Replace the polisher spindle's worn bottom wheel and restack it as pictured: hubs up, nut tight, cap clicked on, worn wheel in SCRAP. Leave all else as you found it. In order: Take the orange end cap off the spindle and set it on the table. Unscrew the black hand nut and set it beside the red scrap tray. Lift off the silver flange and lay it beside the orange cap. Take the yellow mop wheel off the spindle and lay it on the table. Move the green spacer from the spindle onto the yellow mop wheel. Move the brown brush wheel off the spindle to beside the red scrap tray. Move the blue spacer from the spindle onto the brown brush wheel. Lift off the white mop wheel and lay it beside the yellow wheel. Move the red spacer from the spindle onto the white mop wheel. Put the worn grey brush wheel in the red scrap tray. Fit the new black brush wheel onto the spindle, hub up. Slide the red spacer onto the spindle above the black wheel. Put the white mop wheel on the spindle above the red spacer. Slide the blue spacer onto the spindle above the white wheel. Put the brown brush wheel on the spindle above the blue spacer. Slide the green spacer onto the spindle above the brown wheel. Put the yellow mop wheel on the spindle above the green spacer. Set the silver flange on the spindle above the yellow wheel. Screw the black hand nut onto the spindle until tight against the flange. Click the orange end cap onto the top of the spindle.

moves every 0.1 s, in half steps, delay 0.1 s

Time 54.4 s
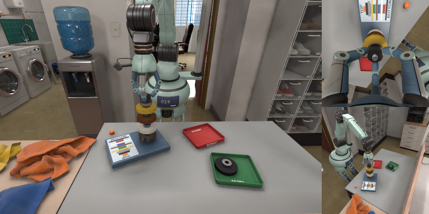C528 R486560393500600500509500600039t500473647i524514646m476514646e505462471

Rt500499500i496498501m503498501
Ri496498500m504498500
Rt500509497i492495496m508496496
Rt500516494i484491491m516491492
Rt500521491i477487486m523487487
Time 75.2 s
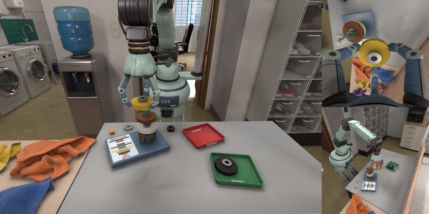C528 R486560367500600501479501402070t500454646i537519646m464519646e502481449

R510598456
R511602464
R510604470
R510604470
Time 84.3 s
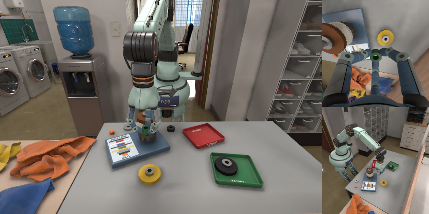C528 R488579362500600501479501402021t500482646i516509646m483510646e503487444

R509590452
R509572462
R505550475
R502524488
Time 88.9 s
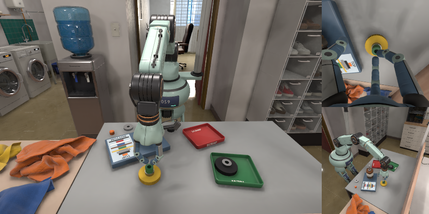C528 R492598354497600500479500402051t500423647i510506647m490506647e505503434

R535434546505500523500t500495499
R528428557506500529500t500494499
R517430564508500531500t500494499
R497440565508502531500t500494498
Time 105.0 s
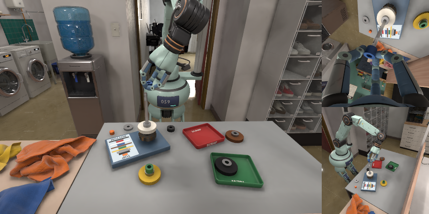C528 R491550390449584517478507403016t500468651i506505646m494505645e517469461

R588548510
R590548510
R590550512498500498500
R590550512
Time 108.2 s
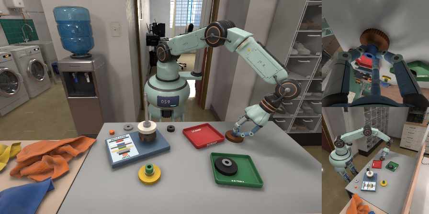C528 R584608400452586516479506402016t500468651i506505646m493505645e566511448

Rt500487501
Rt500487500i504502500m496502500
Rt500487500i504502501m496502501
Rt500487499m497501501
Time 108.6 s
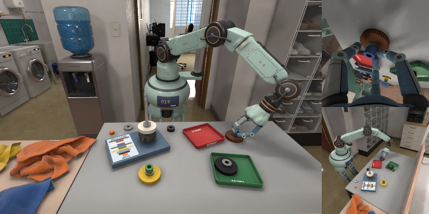C528 R584608400452586516479506402033t500452652i511507645m489507645e566511448

Rt500487499
Rt500487498
Rt500487497
Rt500487497
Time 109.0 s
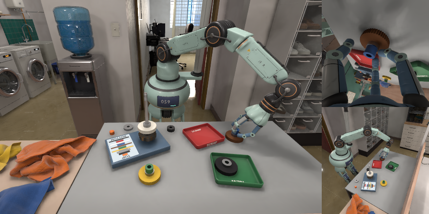C528 R584608400452586516479506402048t500435651i513508646m487508646e566511448

Rt500488496
Rt500489496
R500496500t500490496
R497480496t500493498
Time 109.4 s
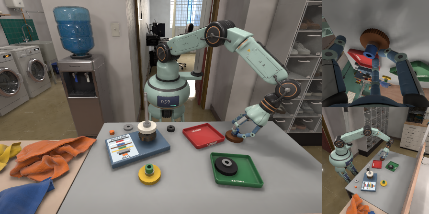C528 R584608400452586516479506402058t500419646i513508646m487508646e566511448

R493462493t500496499
R475458491t500496499
R450466491t500495498
R425476486t500495498
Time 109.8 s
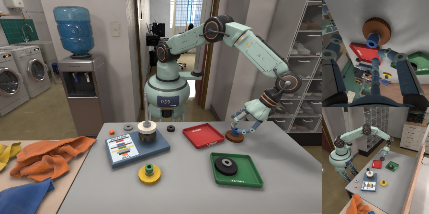C528 R581601398452586516479506402063t500412644i513508646m487508646e563507448

R407484483498500500500t500496498
R399486482t500496498
R397486482498500500500
R399486482t500497499
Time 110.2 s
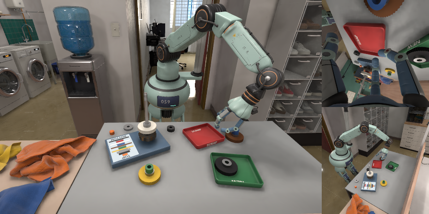C528 R557597394452587514479505402067t500406641i513508646m487508646e550494447

R397486482498500502500t500497499
R397486482498500502500t500497498
R399486484498500500500t500498499
R399488484498500500500
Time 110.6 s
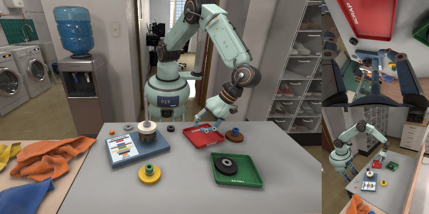C528 R535594390452587514479503402069t500403639i513508646m487508646e538488447

R397486482
R397486482498500502500
R397486482496500503500
R397488482
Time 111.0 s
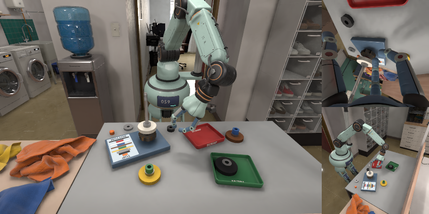C528 R515591387451587513479502402070t500402639i513508646m487508646e530485447

R399486482498500500500
R403486483498500500500
R409490484
R430500490498500502500
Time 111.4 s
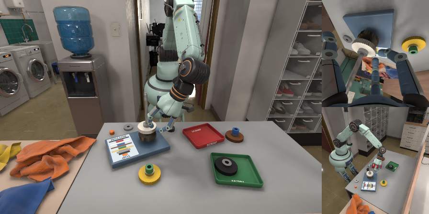C528 R493588384452587512478501402070t500402639i513508646m487508646e519483447

R455512494
R478526501
R495534505
R501524504
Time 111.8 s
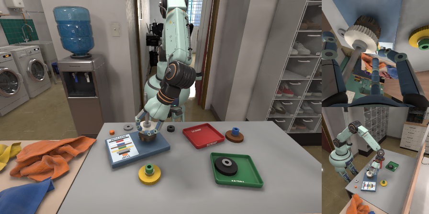C528 R484592383451587511478500402070t500402639i513508646m487508646e515484445

hold
hold
hold
Rt500507503i491494495m509495496
Rt500508504i491494496
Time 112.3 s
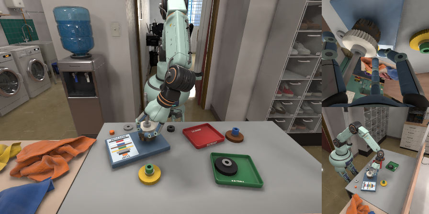C528 R485594383451586511479500402069t500402639i513508646m487508646e515485445

Rt500509504i491495496m509495496
Rt500510504i492495496m508495496
Rt500510503i491495496
Rt500510503
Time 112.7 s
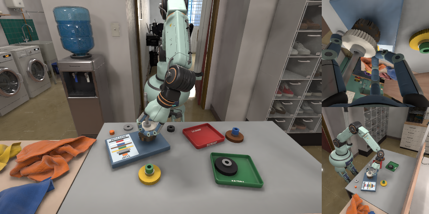C528 R485594383451586511479500402051t500414645i507504644m494503643e515485445

Rt500512503
Rt500515504i490494493
Rt500517504i490493493
Rt500520505
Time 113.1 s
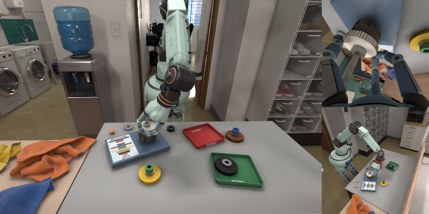C528 R485594383451586511478500402049t500418645i506505644m494504644e515485445

Rt500524505
Rt500524505m510493494
R500498498i492492494
R499484496498500500500
R499464496496500501500
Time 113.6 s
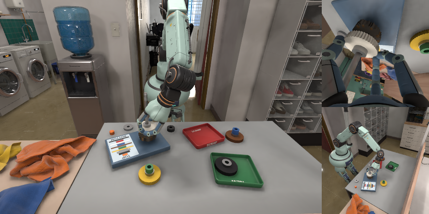C528 R485593384451586511478500402049t500420645i506507645m494506644e515485445

R500438498494500503500
R500418498494500503500
R500412498494500503500
R500418500495500505500
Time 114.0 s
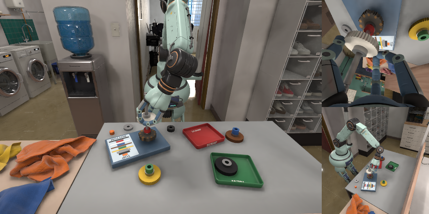C528 R485580384450586508478496403049t500420645i507507645m495506644e515479450

R500440498
R500460498498498502500
R500472498
R500474498498500500500
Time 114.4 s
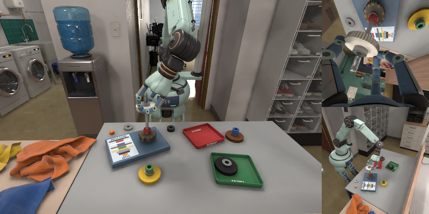C528 R485568384448585506479494402049t500421645i507507645m495506644e515473456

R499468496
R499454496
R499434496
R500420498
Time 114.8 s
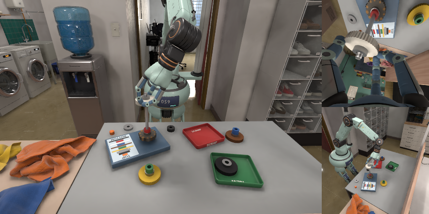C528 R485559384448585506478493403049t500421645i507507646m495506644e515469460

R500428498
R500450498
R500474498
R500490500
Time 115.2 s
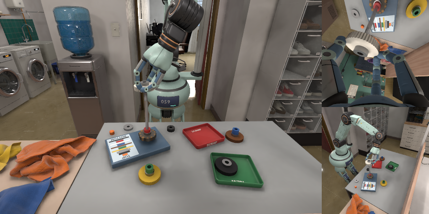C528 R485548384448585505478493403049t500422646i507509646m495507645e515467463

hold
hold
R511500480
R524504456502500500500
R537516432
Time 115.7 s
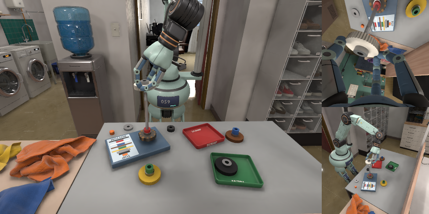C528 R485547382448585505478493403049t500422646i507509646m495507645e515468462

R544532421502500502500
R546552425502500502500
R544568437
R540582454502500500500
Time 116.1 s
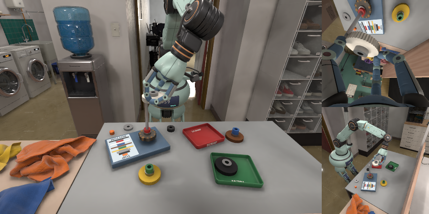C528 R494554367448585508478495403049t500422646i507509646m495507645e519482447

R538592468
R531598479502498500500
R529598488
R527602492
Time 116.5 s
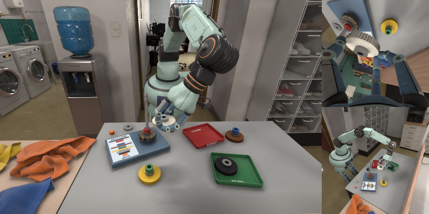C528 R502573359448585509478497402049t500422646i507509646m495507645e524498437

R525602494502500500500
R525602494
R525600494
R520588495500500500500
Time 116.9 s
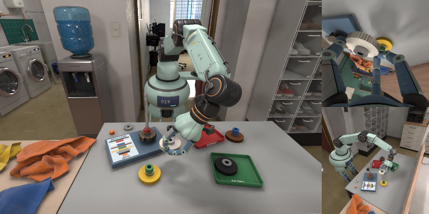C528 R508596358448585510478498402049t500422646i507509646m495507645e527512432

R510572499
R504548499
R502528500
R500512500
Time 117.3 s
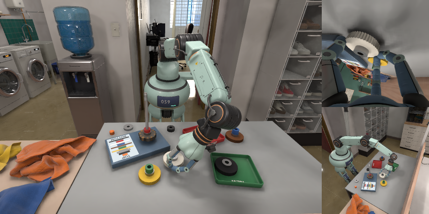C528 R511612357447584510478498402049t500422646i507509646m495507645e529523429

hold
hold
hold
Rt500497500i505503500m495503500
Rt500495500i506502500m494502500
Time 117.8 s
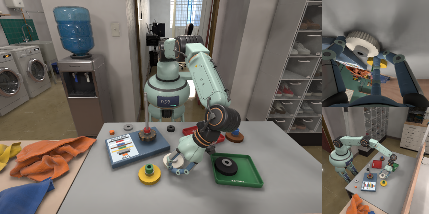C528 R511614357447585510478498402049t500422646i508509646m495507645e529524429

Rt500495499i506501500
Rt500493498i505500500m493503501
Rt500493497i501499500m496501501
Rt500494498i499498500m498499501
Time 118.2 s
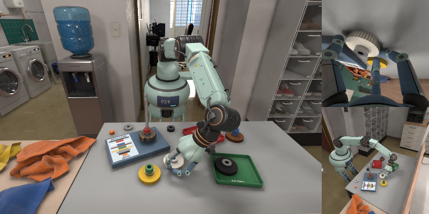C528 R511613357448585510478498402061t500416645i514511646m489509645e529524429

Rt500495498i499498501m500498501
Rt500496499i499498501m500498501
Rt500495498i499498501
Rt500495497i499497500
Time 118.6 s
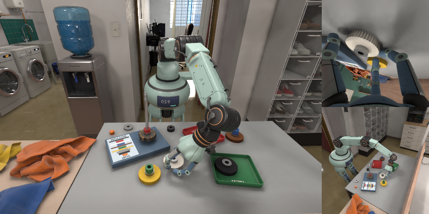C528 R511613357448585510478498402067t500408642i513509647m487508646e529524429

Rt500495497i499496500
Ri500496499
Ri500498499
Ri501500499
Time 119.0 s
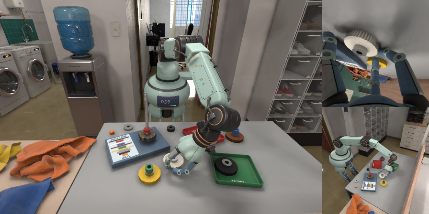C528 R511613357448585510478498402069t500402639i513506647m487508646e529524429

Ri501503499
R500498500t500499500i500503500
R499480496i500502501
R497460496t500501500
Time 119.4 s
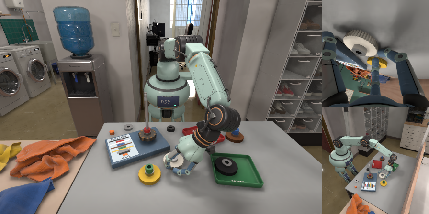C528 R511613357448585510478498402070t500401639i513507646m487508646e529524429

R489448508502500500500t500502501
R477448525
R460454548504500499500t500499500
R445462566506500499500
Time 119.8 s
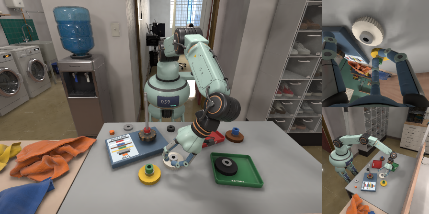C528 R508604359448585511479499402070t500403639i513508647m487508646e528515431

R438466575506500497500
R436466578506502497500t500501501
R440468573508502499500t500501500
R445474568508500499500t500501500
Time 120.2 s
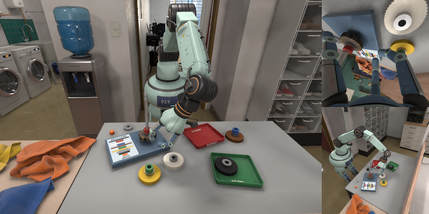C528 R494595377449585514478503402070t500402639i513508647m487508646e519491441

R459488552
R473504538504500499500t500499499
R489522524
R500532514t500499499
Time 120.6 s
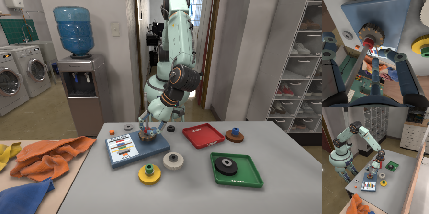C528 R486593387450585516479506402070t500403639i513508647m487508646e516485445

R503524506t500499500
Rt500500501
R500500500
hold
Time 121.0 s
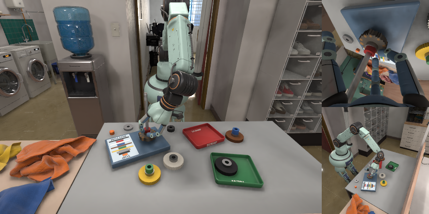C528 R486597389450585517479507403071t500401639i513508647m487508646e516487443

Rt500503502i497498500m504497500
Rt500501501i495497500
Rt500512507i495497499m505497499
Rt500512507i494496498m506497498
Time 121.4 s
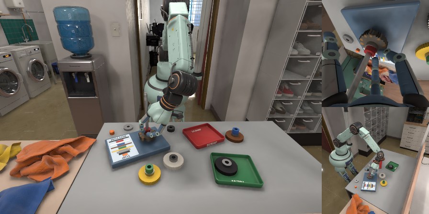C528 R486597389450585517479507403065t500403640i511507647m489506647e516487443

Rt500512506i494496497m506497497
Rt500512505i496497498m504498498
Rt500513505
Rt500514505m503499499
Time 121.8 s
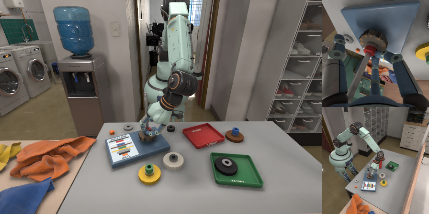C528 R486597389450585517479507403048t500419648i507503645m493503645e516487443

Rt500515504
Rt500515504
Rt500515503
Rt500515502
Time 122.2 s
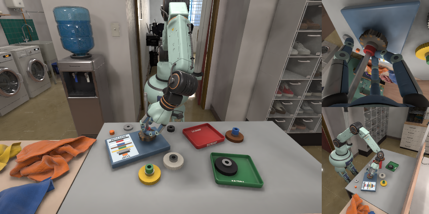C528 R486597389450585517479507403035t500437654i507503645m493503645e516487443

Rt500515501
Rt500515500
Rt500515500
Rt500514499
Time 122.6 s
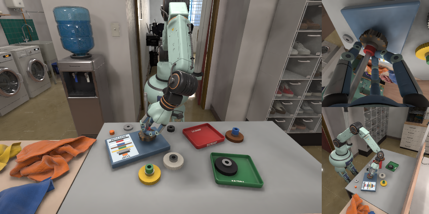C528 R486597389450585517479507403022t500457656i507503645m493503645e516487443

Rt500511499
Rt500511498
Rt500513498
Rt500515497m504498498
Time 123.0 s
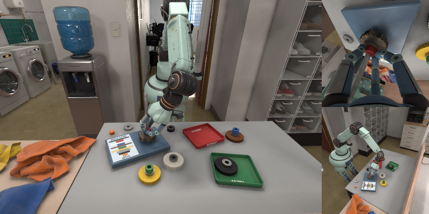C528 R486597389450585517479507403016t500467656i506504646m493504646e516487444

Rt500516496m507496496
Rt500517496i495496497m507495496
Ri493494495m507494495
Rt500517496i494493495
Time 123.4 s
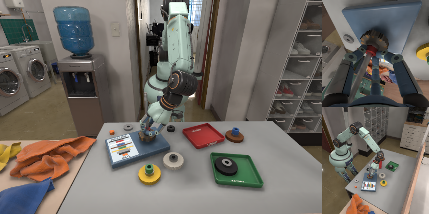C528 R486597389450585517479507403015t500469655i506505646m493505646e516487444

R501498496i494492495
R501482496
R501462496
R499436496
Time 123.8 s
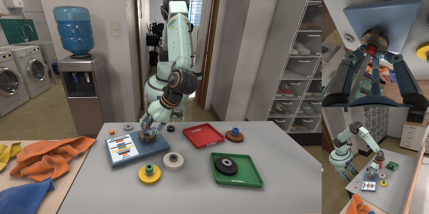C528 R486595389450585517479507403015t500469655i506505646m494504645e516486444

R499416496t500510497
R501404496t500513497
R501404496t500515496
R502420498
